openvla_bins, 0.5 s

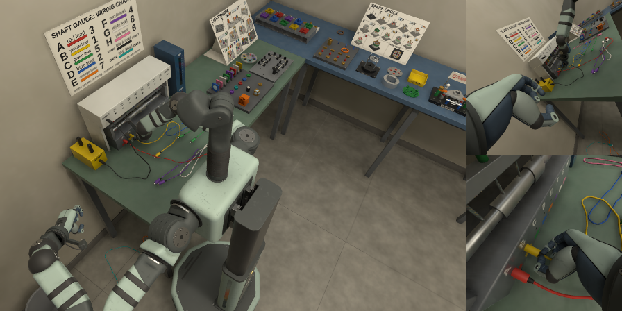R -501 -82 1559, -78 35 52, 44 -29 85, 0, tips 14 30 89, 16 45 91, 5 37 53, -8 36 47. L -515 222 1052, 10 28 96, 18 94 -29, 14, tips 14 -21 90, 14 -58 92, 5 -37 62, -8 -34 56. Base. Camera 2106, 8 -61 -79

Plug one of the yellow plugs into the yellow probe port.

127 128 128 128 128 128 46 127 118 130 125 146 130 128 127 133 128 127 136 128 128 128 128 128 128 42 128 128 128 128 128 128 128 128 128 128 128 128 128 128 128
